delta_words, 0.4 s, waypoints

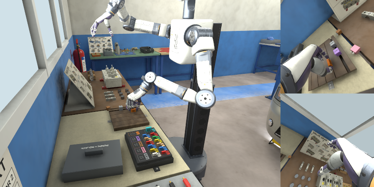R -241 91 1171, 0 100 0, -98 0 -19, 96, tips 15 -12 123, 21 106 124, 4 106 125, -13 107 122, -28 104 102. L -44 510 956, -4 100 -2, 95 5 30, 20, tips 15 -22 124, 15 -71 125, 6 -43 74, -10 -40 66, -21 -39 60. Base. Camera 1352, 0 39 92, 100 0 0

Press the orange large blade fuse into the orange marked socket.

R right 0t500500500 L right 0 close 9t500496500i500507499m500500500r500500500l500500500 B500501500
